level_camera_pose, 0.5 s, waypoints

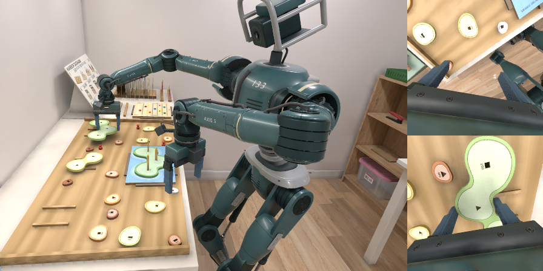R -389 523 1133, -1 100 0, -98 -1 -21, 75. L -17 441 641, 0 100 -1, 66 0 75, 104. Base. Camera 574, 4 42 91, 100 -9 0
R403631533499600500402499479075 L496610410500600499566500575104 B500500500

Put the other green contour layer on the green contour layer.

R438619504500600500402500482064 L496610410500600499566501575104
